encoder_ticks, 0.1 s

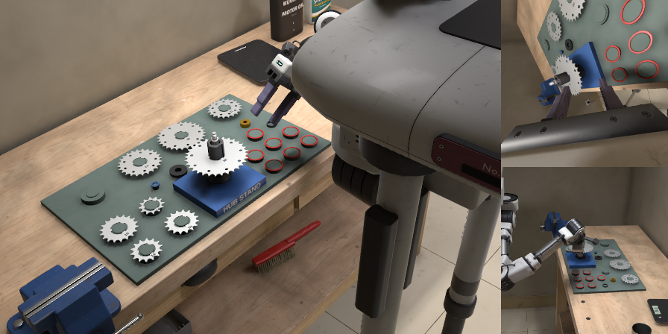R joints 96 66 -66 123 111 -91 43, 596 -126 151, 25 63 -73, -15 -72 -67, 52. Torso joints 662. Base. Camera -149 628 840, 57 -54 -62, -71 -70 -6
3140,2801,1294,3450,3317,1018,2536,52,662,0,0,2048

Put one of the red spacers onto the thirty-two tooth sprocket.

3099,2857,1269,3446,3265,996,2545,52,662,0,0,2048
